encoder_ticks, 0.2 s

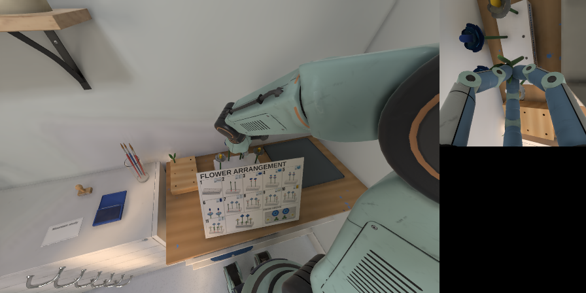R joints -11 0 122 -40 41 -92, 426 -19 1052, 33 -34 -88, -59 66 -47, 0, tips 0 -9 146, 7 4 146, -6 4 146. Torso joints 259. Base. Camera 50 187 1509, 66 -20 -72, -28 -96 0
1924,2046,3436,1591,2511,997,0,0,-9,146,7,4,146,-6,4,146,259,0,0,2048

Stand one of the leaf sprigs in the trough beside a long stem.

1954,2118,3431,1546,2491,1108,0,0,-1,142,-1,-4,140,2,-2,141,259,0,0,2048
